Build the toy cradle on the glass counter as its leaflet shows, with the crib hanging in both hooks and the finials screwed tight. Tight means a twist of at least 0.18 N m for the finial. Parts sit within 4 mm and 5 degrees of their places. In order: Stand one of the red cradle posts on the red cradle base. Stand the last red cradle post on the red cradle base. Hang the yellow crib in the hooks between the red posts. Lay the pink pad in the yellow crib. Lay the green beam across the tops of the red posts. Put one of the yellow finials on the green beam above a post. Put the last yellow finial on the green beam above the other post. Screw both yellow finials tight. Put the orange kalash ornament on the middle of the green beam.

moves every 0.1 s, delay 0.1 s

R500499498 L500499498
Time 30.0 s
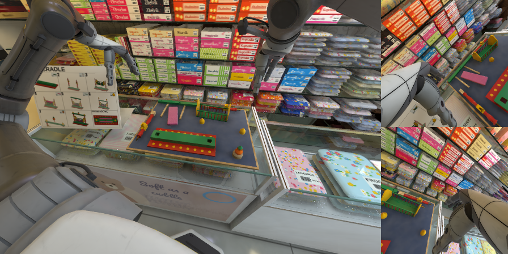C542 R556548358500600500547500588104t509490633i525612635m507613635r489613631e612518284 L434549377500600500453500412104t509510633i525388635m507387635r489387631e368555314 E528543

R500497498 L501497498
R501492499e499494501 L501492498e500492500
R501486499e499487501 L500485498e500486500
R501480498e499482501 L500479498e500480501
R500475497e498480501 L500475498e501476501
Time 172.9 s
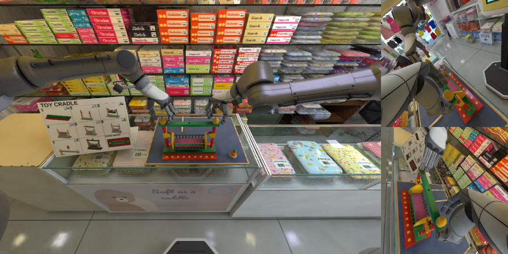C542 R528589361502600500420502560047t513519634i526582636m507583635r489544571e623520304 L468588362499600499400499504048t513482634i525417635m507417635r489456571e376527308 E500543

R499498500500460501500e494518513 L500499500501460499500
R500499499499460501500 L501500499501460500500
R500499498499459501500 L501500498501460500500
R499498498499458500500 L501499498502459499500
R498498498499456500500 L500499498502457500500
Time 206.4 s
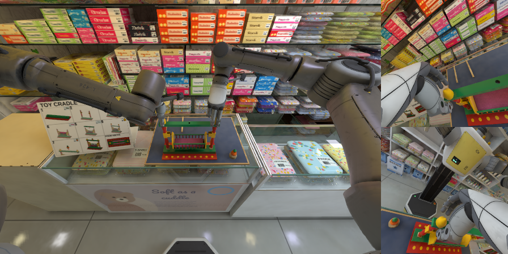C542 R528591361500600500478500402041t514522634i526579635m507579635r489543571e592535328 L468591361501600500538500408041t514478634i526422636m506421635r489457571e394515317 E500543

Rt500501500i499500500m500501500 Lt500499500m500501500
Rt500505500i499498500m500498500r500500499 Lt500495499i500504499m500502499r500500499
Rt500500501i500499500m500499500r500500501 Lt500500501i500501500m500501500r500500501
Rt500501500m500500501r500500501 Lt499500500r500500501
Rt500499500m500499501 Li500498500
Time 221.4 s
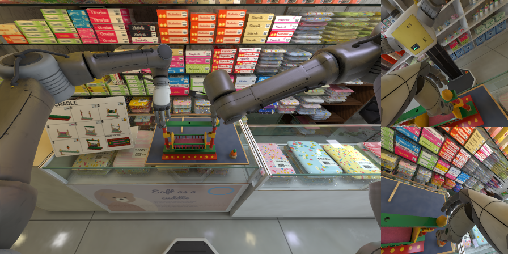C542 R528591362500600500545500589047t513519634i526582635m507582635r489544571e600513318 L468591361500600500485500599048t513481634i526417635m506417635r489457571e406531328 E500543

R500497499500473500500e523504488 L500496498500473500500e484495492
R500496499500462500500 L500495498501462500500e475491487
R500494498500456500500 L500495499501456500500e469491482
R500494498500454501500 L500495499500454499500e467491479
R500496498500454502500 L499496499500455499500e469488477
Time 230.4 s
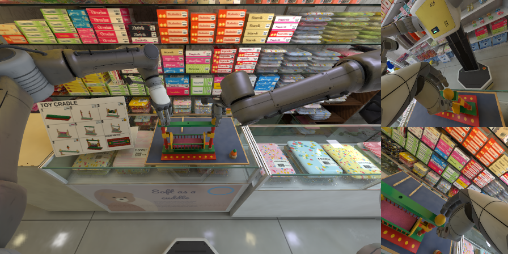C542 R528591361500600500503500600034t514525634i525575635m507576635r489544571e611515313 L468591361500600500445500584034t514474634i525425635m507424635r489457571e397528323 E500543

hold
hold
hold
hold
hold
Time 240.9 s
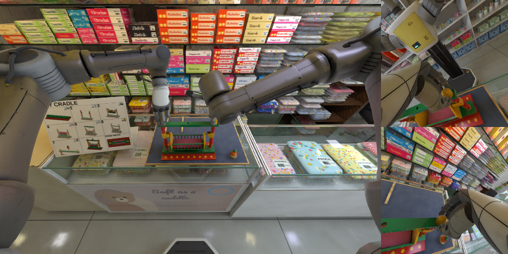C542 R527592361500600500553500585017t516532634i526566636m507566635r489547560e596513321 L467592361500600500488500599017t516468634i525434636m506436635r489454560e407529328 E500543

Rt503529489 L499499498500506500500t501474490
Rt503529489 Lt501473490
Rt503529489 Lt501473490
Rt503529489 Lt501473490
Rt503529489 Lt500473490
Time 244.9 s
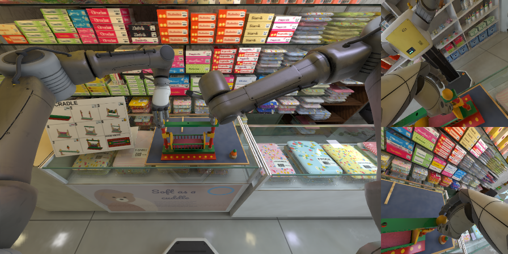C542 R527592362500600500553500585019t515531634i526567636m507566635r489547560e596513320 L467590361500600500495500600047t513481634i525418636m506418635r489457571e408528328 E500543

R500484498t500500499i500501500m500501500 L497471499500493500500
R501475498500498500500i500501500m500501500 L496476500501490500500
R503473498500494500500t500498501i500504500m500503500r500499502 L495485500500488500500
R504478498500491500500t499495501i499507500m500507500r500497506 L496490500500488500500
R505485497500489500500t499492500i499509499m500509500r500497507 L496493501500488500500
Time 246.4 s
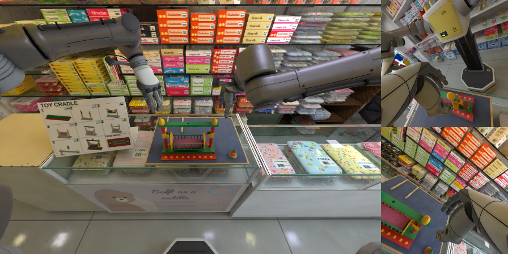C542 R535576359500600500495500600049t513518634i525583636m507584635r489543571e621510301 L459573364499600500429499571047t513481634i525418636m506418635r489457571e390517315 E500543

R508497496500483500500 L493495500500484499500e489496491
R507497497500485500500 L493496500500483499500e489494490
R507498497500486501500 L492497500500482500500
R507499497500486501500 L492497501501482500500
R507499497500485500500 L493497501501482500500
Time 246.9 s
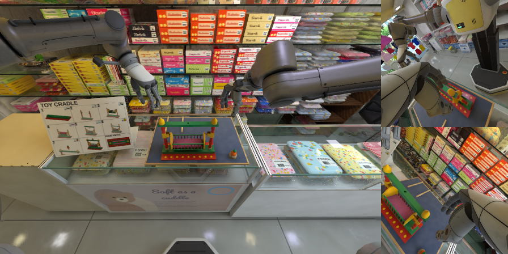C542 R539575358500600500466500594049t513518634i525583636m507584635r489543571e629511293 L455571364499600500411499545047t513481634i525418636m506418635r489457571e382514308 E500543

R507498497500485500500 L493498500500483500500
R507498497500485500500 L493499500500484500500
R508499497500485500500 L493499501501483499500e491494488
R508500497500485501500 L493499501501483499500
R507501497500485501500 L493498500501484500500
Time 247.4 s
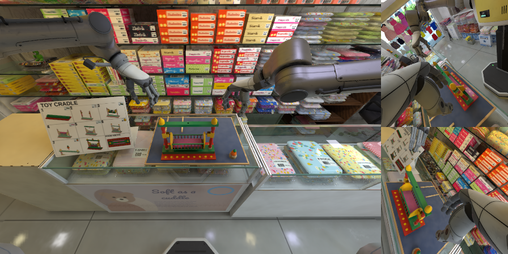C542 R543574357500600500440500580049t513518634i525583636m507584635r489543571e633512287 L451570366500600500401500513047t513481634i525418636m506418635r489457571e376511301 E500543

R507503497500485500500 L494499500500484500500
R507505497500485500500e501499498 L494500501500484500500
R506506497500485500500 L493499501500483500500
R506507497500486500500 L493499500501483500500
R507511497500486499500 L493499500501484500500
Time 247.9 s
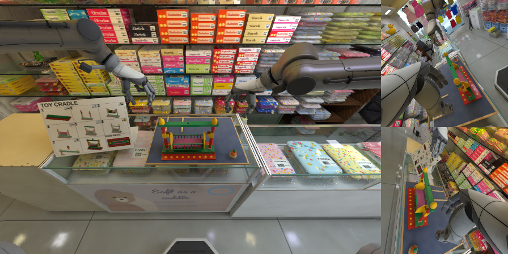C542 R547577356499600500419499559049t513518634i525583636m507584635r489543571e635513285 L448570367499600500402499481047t513481634i525418636m506418635r489457571e371508294 E500543

R507513497500485499500 L494499500500484500500e497492490
R508519496500483500500 L493500501500483500500
R509525496500482500500 L493500501501482500500
R509530497500482500500 L493500500501482500500
R508533497500482500500 L493500500501482500500
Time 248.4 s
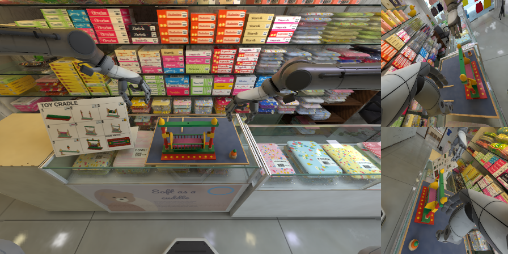C542 R551588355500600500405500531049t513518634i525583636m507584635r489543571e636520288 L444571368500600500413500451047t513481634i525418636m506418635r489457571e369505287 E500543

R507536497500483500500e496520516 L492501501500482500500
R507539497500484499500e495519516 L493501500500484500500
R508540497500484499500e495522516 L494501500501485500500e502493496
R508540496500484500500e495525516 L494502500501485501500
R507539497500484500500e494525516 L495501500501485501500
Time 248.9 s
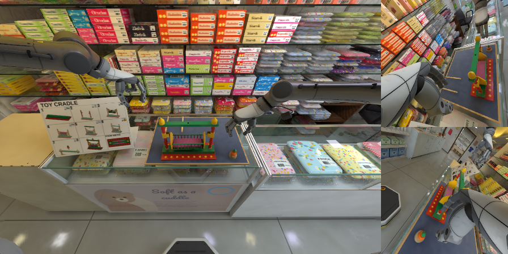C542 R555610354500600500400500500049t513518634i525583636m507584635r489543571e634531295 L440572369500600500433500426047t513481634i525418636m506418635r489457571e368501283 E500543

R507538497500485499500e493524515 L494502500500485500500
R506532497500488499500e493520513 L493502501500484500500
R504522498500491500500 L493502501500484500500
R502510499 L494502500501484500500
L493503500501483500500
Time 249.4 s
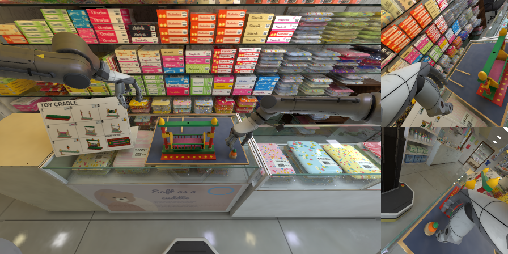C542 R558627353499600499403499477049t513518634i525583636m507584635r489543571e632540300 L437573370500600500458500409047t513481634i525418636m506418635r489457571e367501281 E500543

L493502500500483500500
L493502500500484500500
L494502501500484500500
L494503501500484501500
L495502500500487501500
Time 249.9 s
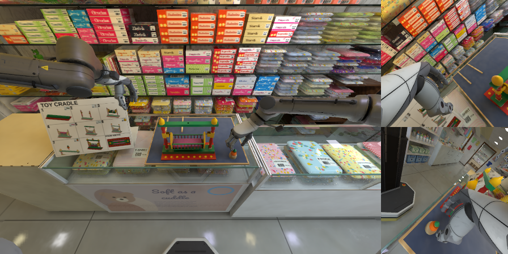C542 R559627353500600500403500477049t513518634i525583636m507584635r489543571e632540300 L433574371500600500489500401047t513481634i525418636m506418635r489457571e368502283 E500543

L496501499500491500500
L498500499500495500500
Le504496504
hold
hold
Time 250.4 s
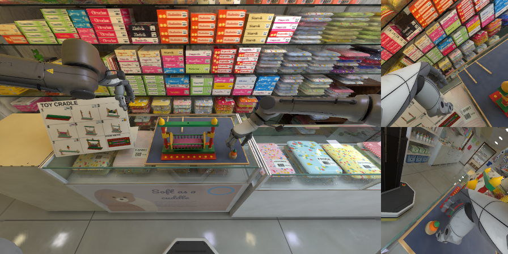C542 R559627353500600500403500477049t513518634i525583636m507584635r489543571e632540300 L432576371500600500501500400047t513481634i525418636m506418635r489457571e369502284 E500543

hold
hold
hold
hold
hold
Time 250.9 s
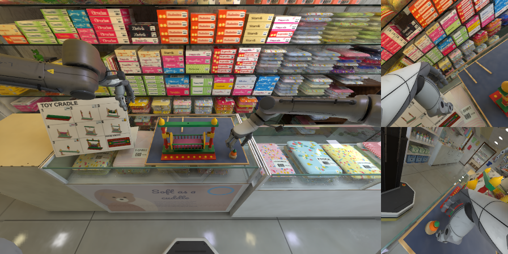C542 R559627353500600500403500477049t513518634i525583636m507584635r489543571e632540300 L432576371500600500500500400047t513481634i525418636m506418635r489457571e369502284 E500543

hold
R499513499
R499526498501500500500
R499527498
R500521499
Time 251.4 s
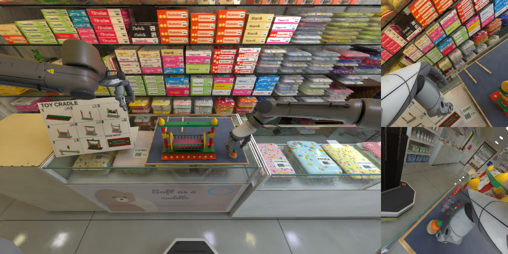C542 R558634353500600500403500477049t513518634i525583636m507584635r489543571e631545302 L432576371500600500500500400047t513481634i525418636m506418635r489457571e369502284 E500543

R500517499
R500514499
R500508499
R499502499
hold
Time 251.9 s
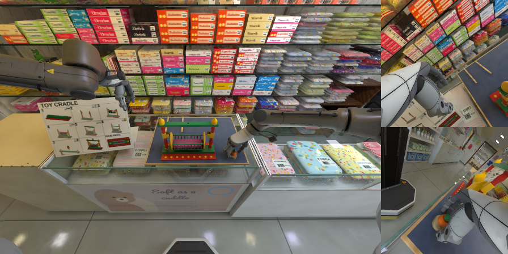C542 R558642353500600500403500477049t513518634i525583636m507584635r489543571e630549303 L432576371500600500500500400047t513481634i525418636m506418635r489457571e369502284 E500543

Rt500502500i500498500m500498500
Rt501505500i500495500m500495500
Ri500495500
Rt501504500i500494500m500495500
Rt501503500i500494500m500495500
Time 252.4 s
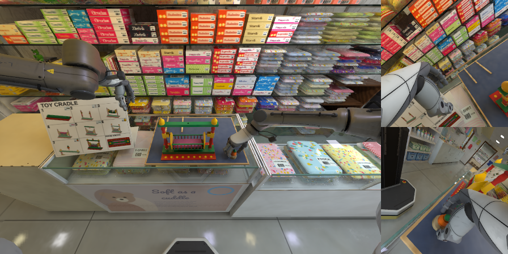C542 R558642353500600500403500477040t514522634i525578636m507579635r489543571e630549303 L432576371500600500500500400047t513481634i525418636m506418635r489457571e369502284 E500543

Rt500503500i500494500m500495500
Rt500503500i500494500m500495500
Rt501503500i500494500m500495500
Rt501504500i500494500m500495500
Ri500499499m500495500
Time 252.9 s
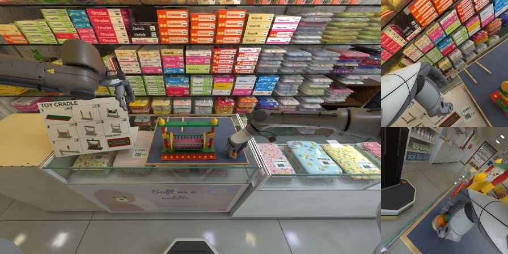C542 R558642353500600500403500477027t515527634i525569636m507571635r489543571e630549303 L432576371500600500500500400047t513481634i525418636m506418635r489457571e369502284 E500543

Rt500499500m500495500
Rt500503499i500496499m500499499
Rt501508498i499494499m500497498r500500497
Rt501507499m500498499
Rt500508499m500497499r500500497
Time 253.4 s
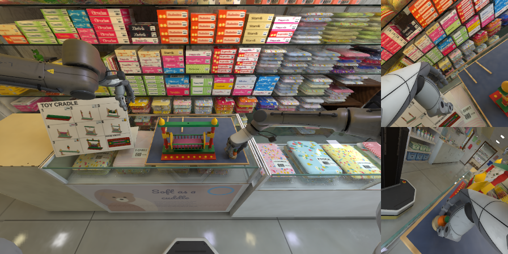C542 R558642353500600500403500477024t515528634i526567635m507569635r489543570e630549303 L432576371500600500500500400047t513481634i525418636m506418635r489457571e369502284 E500543

Rt500507499r500500497
Rt500508498r500500497
Rt500508498i500495499r500500497
Rt500508498m500496498r500501497
Rt500508498r500501497
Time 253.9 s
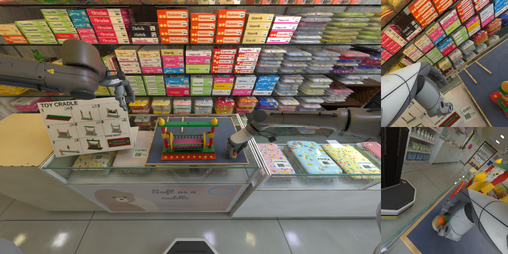C542 R558642353500600500403500477023t515529634i526567635m507569635r489543565e630549303 L432576371500600500500500400047t513481634i525418636m506418635r489457571e369502284 E500543

Rt500508498r500501497
Rt500508498i499494498r500501498
Rt500508498
Rt500509498r500501499
Rt500509499r500501499
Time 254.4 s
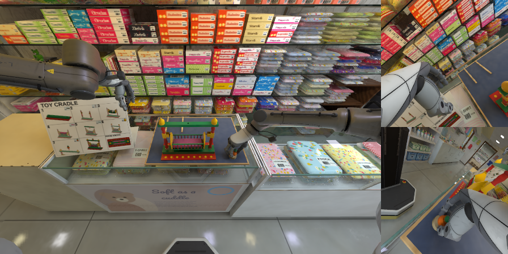C542 R558642353500600500403500477023t515528634i526566635m507569635r489545561e630549303 L432576371500600500500500400047t513481634i525418636m506418635r489457571e369502284 E500543

Rt501509498
Rt501510498
R500495499t501510498
R500487499t501510498e499492501
R500476499t501510498m500496499e499485501
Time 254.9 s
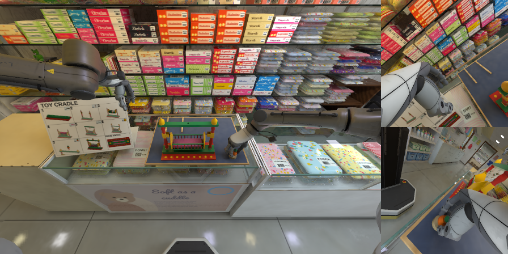C542 R558641353500600500403500477023t515529634i526566635m507569635r489546560e631547302 L432576371500600500500500400047t513481634i525418636m506418635r489457571e369501284 E500543

R499467498t501510498
R497459498
R494453500500501499500
R492450500500502499500
R491448500499503500500e498476497
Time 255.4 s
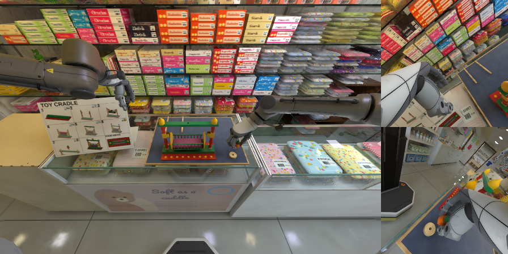C542 R556620353501600501402501478023t515529634i526566635m507569635r489546560e632536299 L432575371500600500500500400047t513481634i525418636m506418635r489457571e369501284 E500543

R491449500499503500500e496475498
R490448500500502500500e496477498
R490448500500502500500e496480498
R490448500500503500500e495479498
R490450500499503499500
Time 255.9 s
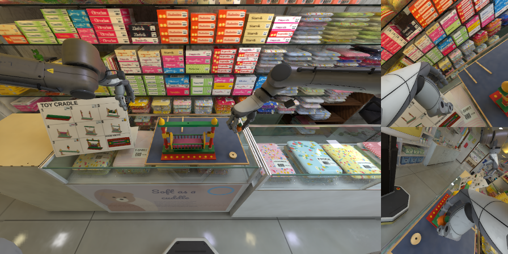C542 R551591354501600501401501483023t515529634i526566635m507569635r489546560e631522296 L432575371500600500500500400047t513481634i525418636m506418635r489457571e369501284 E500543

R489450500499503499500
R486455501500503500500
R482461501500505500500
R476467502500507499500e485482508
R470473503500508499500e482482511
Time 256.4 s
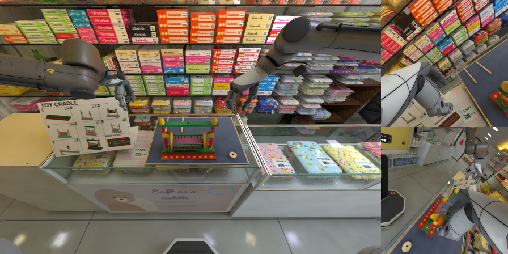C542 R543567355502600501400502491023t515529634i526566635m507569635r489546560e626512297 L432575371500600500500500400047t513481634i525418636m506418635r489457571e369501284 E500543

R463479503501510499500e479484514
R456487504501512499500e475485517
R453496505501513499500e471485519
R454502505501513499500e470486518
R456509504502512499500e469489518
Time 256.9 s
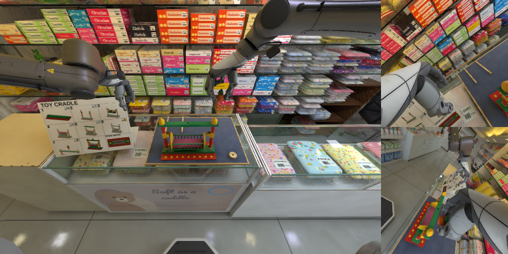C542 R521560358505600500401505513023t515529634i526566635m507569635r489546560e612503306 L432575371500600500500500400047t513481634i525418636m506418635r489457571e369502284 E500543

R457516504502512499500i498493498e467491519
R461525503502511499500e467495519
R467535503502509500500e470501519
R475539502501507500500e475506517
R483539500501505500500e481510516
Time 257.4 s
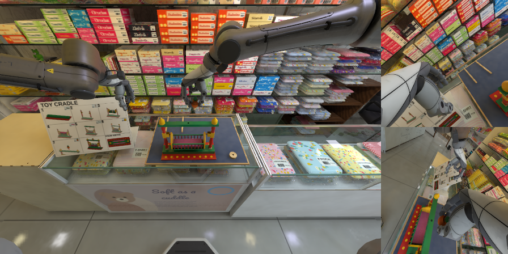C542 R500573361508600500406508532023t515528634i526566635m507569635r489546560e596501315 L432575371500600500500500400047t513481634i525418636m506418635r489457571e369502284 E500543

R491532499501503501500e488511512
R497522499
R501513498
R502505498501500500500
hold
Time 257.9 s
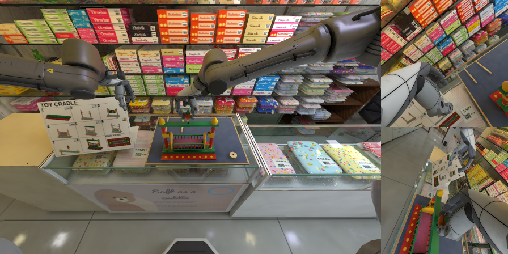C542 R496586361508600500407508536023t515528634i526566635m507569635r489546560e592504319 L432575371500600500500500400047t513481634i525418636m506418635r489457571e369501284 E500543

hold
hold
hold
hold
R502500499
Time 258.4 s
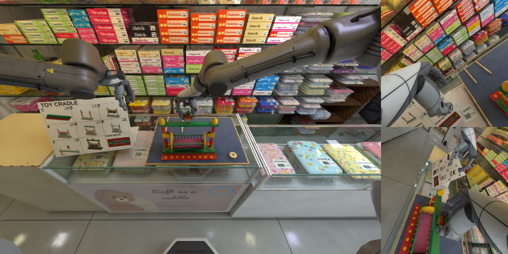C542 R496586361508600500407508536023t515528634i526566635m507569635r489546560e592504319 L432575371500600500500500400047t513481634i525418636m506418635r489457571e369501284 E500543

hold
hold
R501499499
hold
hold
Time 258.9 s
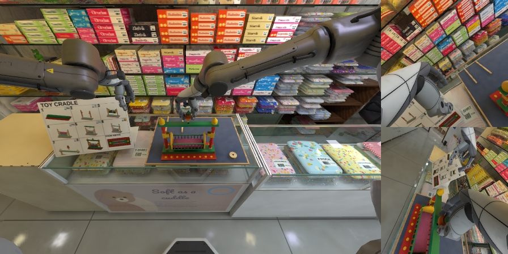C542 R496586361508600500407507536023t515528634i526566635m507569635r489546560e592504319 L432575371500600500500500400047t513481634i525418636m506418635r489457571e369501284 E500543

R501501499501500499500
R500502499501500497500
R500503499501500496500
R500504499501500497500
R501504499501500498500
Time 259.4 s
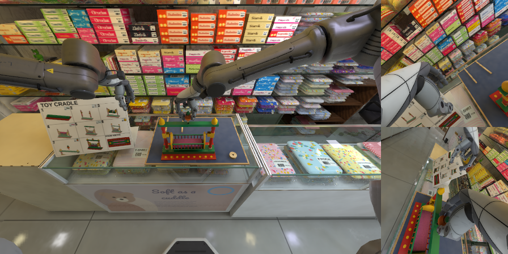C542 R496587361512599502407511536023t515528634i526566635m507569635r489546560e590504319 L432575371500600500500500400047t513481634i525418636m506418635r489457571e369501284 E500543

R501504499
R501504498
R501504498
R501503499t502512498i499493499m500495499
hold
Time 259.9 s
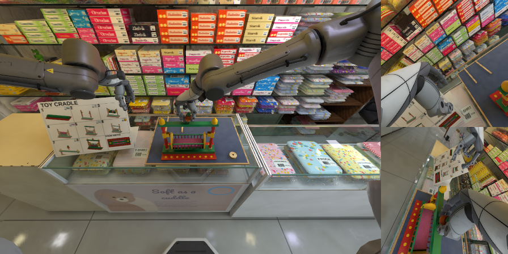C542 R496590361514599502408512536016t516532633i525562634m507568635r489546560e589505320 L432575371500600500500500400047t513481634i525418636m506418635r489457571e369501284 E500543

Rt500506499i500497500m500495499
Rt499502499i500498500m500496499
Rt499502499
Rt499502500i500498500m500497500
Rt499502500
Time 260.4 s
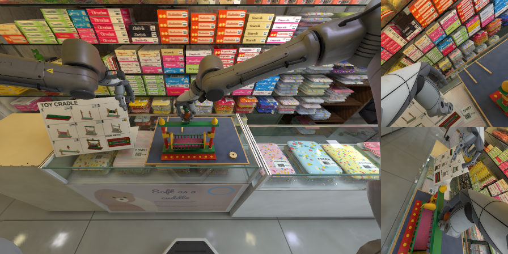C542 R496590361514599502408512536002t517541632i524557634m507561634r489546560e589505320 L432575371500600500500500400047t513481634i525418636m506418635r489457571e369501284 E500543

Rt500503499i500497499m500497499
Rt500505499m500497499
R501498498t500505499m499496499
R501493498t500505499
R502486499t500505498i500498500m500495498
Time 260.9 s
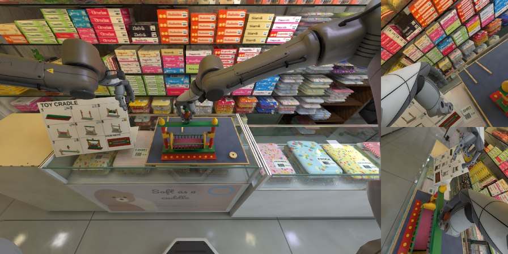C542 R496589361514599502408512536000t517542632i525555634m506560635r489546560e590504320 L432575371500600500500500400047t513481634i525418636m506418635r489457571e369501284 E500543

R506481502498502503500t500505499i500497500m500495498
R511480505496504505500t500505499
R518483510494507508500t500506499
R522488514492509510500t500507498m500494498e522511495
R525492516490510512500t500507498i499497500e524516495
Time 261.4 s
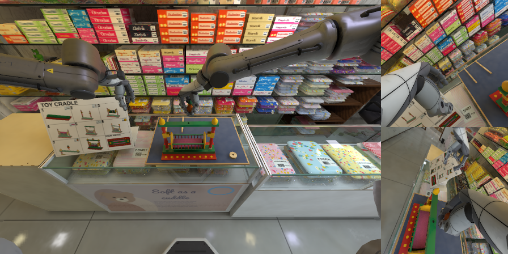C542 R501581365504600494410506543000t517542633i525554634m506560635r489546560e599505316 L432575371500600500500500400047t513481634i525418636m506418635r489457571e369501284 E500543

R526493516490510513500t500507497i499497499m500493497e524520496
R525494516490510512500t500507498i499496499
R525496515490510512500t500508497
R524498515491510512500t500508498
R523499514491510511500
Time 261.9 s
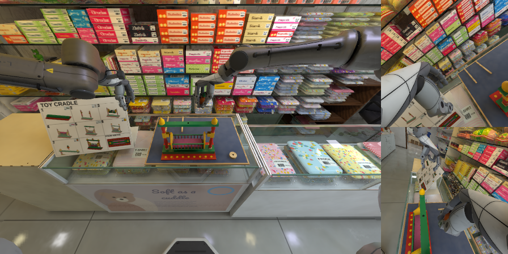C542 R513578373478595477419496559000t517542633i525553635m507559635r489546560e611516313 L432575371500600500500500400047t513481634i525418636m506418635r489457571e369501284 E500543

R523501514491509511500
R524504514491509512500
R523510513491509511500e511523499
R521516512491509510500
R519523511492508510500
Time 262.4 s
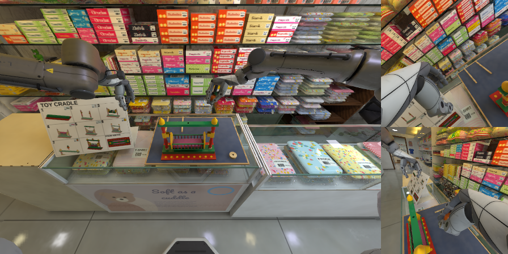C542 R525580381454583468433492574000t517542633i525554635m507559635r489546560e619528311 L432575371500600500500500400047t513481634i525418636m506418635r489457571e369502284 E500543

R518529510493508509500
R516535510494507508500
R515541508494506508500
R514547507495506507500
R512550507495506507500
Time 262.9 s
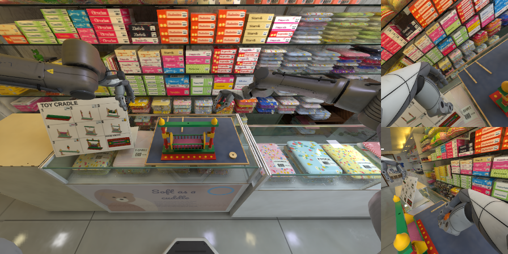C542 R533599387437570465445492583000t517542633i525554635m507559635r489546560e622548311 L432575371500600500500500400047t513481634i525418636m506418635r489457571e369502284 E500543

R512551507495506507500e496556499
R512551506495506507500
R512551506495506506500
R511549506496505506500e485550497
R508545504497504505500
